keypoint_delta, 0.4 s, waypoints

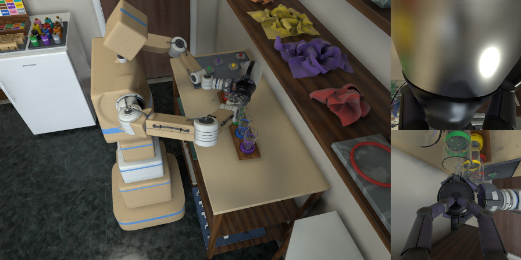R 257 975 1039, 32 46 83, -93 -1 37, 4, tips 0 -11 146, 0 10 146. L 306 978 1091, 95 -4 -30, 3 -98 22, 75, tips 0 45 145, 0 -46 145. Base. Camera 1205, 1 77 64, 100 -2 0

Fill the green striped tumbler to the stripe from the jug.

R497499494505500499497500502t500499500i500501501 L498497496499515494500488505t500476497i500548488 B500500500
